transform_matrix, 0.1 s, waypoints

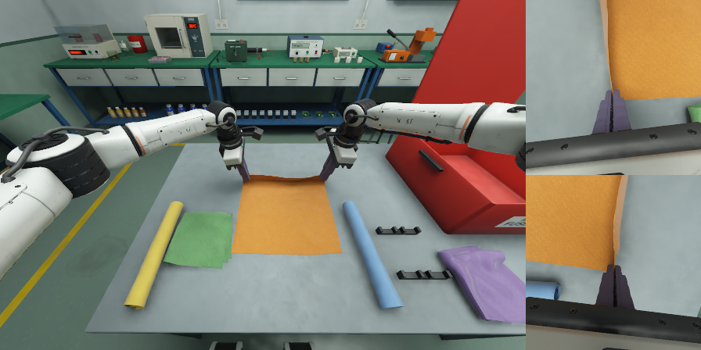R 605 -224 844, 11 9 -99, 99 -1 11, 2. L 604 62 841, 11 -17 -98, -99 -2 -11, 2. Base. Head 0 45. Camera 152 0 1303, 71 0 -71, 0 -100 0
right matrix: 0.003 0.994 0.106 0.605 0.996 -0.013 0.087 -0.224 0.087 0.105 -0.991 0.844; gripper: 0.002
left matrix: 0.000 -0.994 0.107 0.604 -0.985 -0.019 -0.174 0.062 0.175 -0.106 -0.979 0.841; gripper: 0.002
base: 0.000 0.000 0.000
head: 0.001 0.785

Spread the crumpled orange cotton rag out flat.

right matrix: 0.003 0.995 0.101 0.584 0.996 -0.012 0.087 -0.223 0.088 0.100 -0.991 0.868; gripper: 0.000
left matrix: -0.006 -0.995 0.097 0.583 -0.984 -0.011 -0.177 0.062 0.178 -0.097 -0.979 0.867; gripper: 0.003
base: -0.001 0.000 0.000
head: -0.008 0.785
